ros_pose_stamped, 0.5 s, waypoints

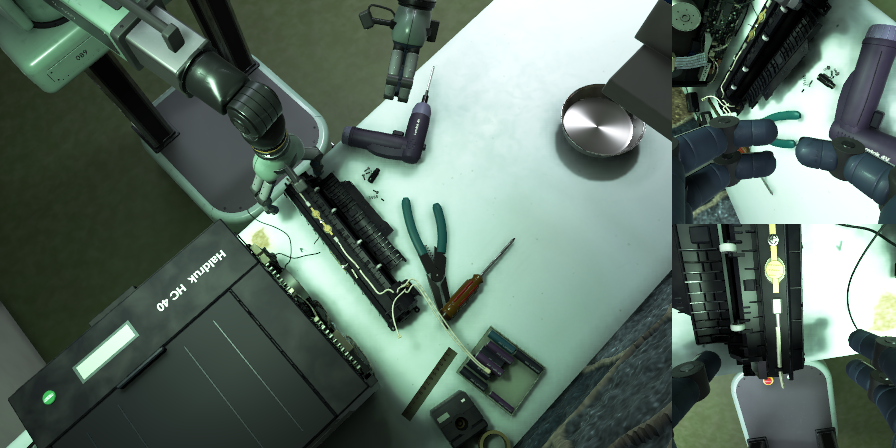R 558 -93 872, 9 -1 -100, -13 -99 0, 89, tips 0 -54 146, 12 53 147, -12 53 147. L 609 117 972, 32 -62 -71, -47 55 -69, 11, tips 0 16 128, 12 -12 129, -12 -12 129. Camera 942 -238 1765, -29 16 -94, 69 72 -9
right_pose: {position: {x: 0.5583, y: -0.0932, z: 0.8719}, orientation: {x: 0.997, y: -0.063, z: 0.045, w: 0.001}}
right_gripper: {position: 0.0895}
right_thumb: {thumb_x: 0.0000, thumb_y: -0.0540, thumb_z: 0.1457}
right_index: {index_x: 0.0115, index_y: 0.0526, index_z: 0.1469}
right_middle: {middle_x: -0.0115, middle_y: 0.0526, middle_z: 0.1469}
left_pose: {position: {x: 0.6089, y: 0.1170, z: 0.9715}, orientation: {x: -0.290, y: 0.879, z: -0.375, w: 0.058}}
left_gripper: {position: 0.0108}
left_thumb: {thumb_x: 0.0000, thumb_y: 0.0158, thumb_z: 0.1278}
left_index: {index_x: 0.0115, index_y: -0.0121, index_z: 0.1294}
left_middle: {middle_x: -0.0115, middle_y: -0.0121, middle_z: 0.1294}

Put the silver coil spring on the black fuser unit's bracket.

right_pose: {position: {x: 0.5583, y: -0.0932, z: 0.8719}, orientation: {x: 0.997, y: -0.063, z: 0.045, w: 0.000}}
right_gripper: {position: 0.0896}
right_thumb: {thumb_x: 0.0000, thumb_y: -0.0543, thumb_z: 0.1457}
right_index: {index_x: 0.0115, index_y: 0.0534, index_z: 0.1469}
right_middle: {middle_x: -0.0115, middle_y: 0.0534, middle_z: 0.1469}
left_pose: {position: {x: 0.6362, y: 0.0500, z: 0.9098}, orientation: {x: -0.026, y: 0.956, z: -0.249, w: 0.152}}
left_gripper: {position: 0.0121}
left_thumb: {thumb_x: 0.0000, thumb_y: 0.0148, thumb_z: 0.1288}
left_index: {index_x: 0.0115, index_y: -0.0141, index_z: 0.1304}
left_middle: {middle_x: -0.0115, middle_y: -0.0141, middle_z: 0.1304}
